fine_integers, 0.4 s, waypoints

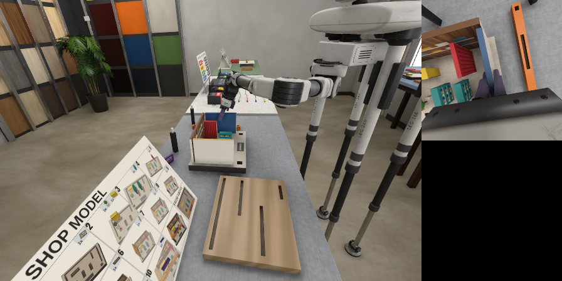R 685 -190 121, 34 -12 -93, -34 -94 0, 10. Base. Camera 909 786 549, -14 -86 -49, -98 19 -5
68502,-18987,12149,29859,-5178,5515,980,0,0,0

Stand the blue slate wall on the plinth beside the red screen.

68519,-18991,12177,29851,-5177,5503,2650,1,4,-1
